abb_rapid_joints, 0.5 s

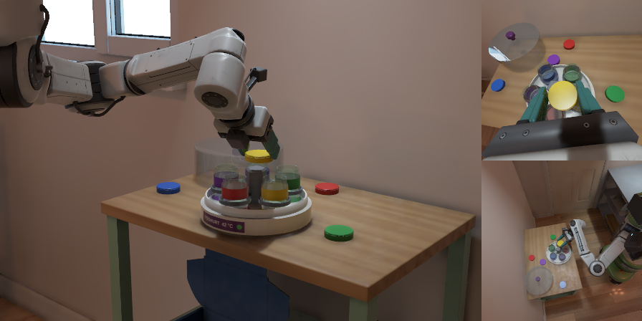R joints -36 76 81 126 -34 -107 95, 813 -113 160, 72 15 -67, 21 -98 0, 54. Torso joints 376. Camera -212 -854 469, 77 59 -25, 61 -79 0
MoveAbsJ [-36.3,76.3,80.8,126.1,-34.3,-107.3,95.0], vmax, fine, tool0;
g_MoveTo 54.3;
Set_torso [376.3];

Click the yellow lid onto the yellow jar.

MoveAbsJ [-29.6,80.9,86.8,120.9,-35.7,-105.2,86.0], vmax, fine, tool0;
g_MoveTo 43.9;
